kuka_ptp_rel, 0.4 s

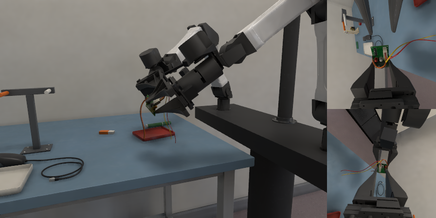R joints 25 26 102 -11 47 102, 467 58 201, 29 90 -34, 58 11 81, 25. L joints 15 6 122 -2 91 105, 515 134 165, 78 -20 -59, -61 -10 -78, 39. Camera 642 749 276, -24 -95 -19, -97 25 -3

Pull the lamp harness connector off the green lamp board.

L: GRIP(28.8)
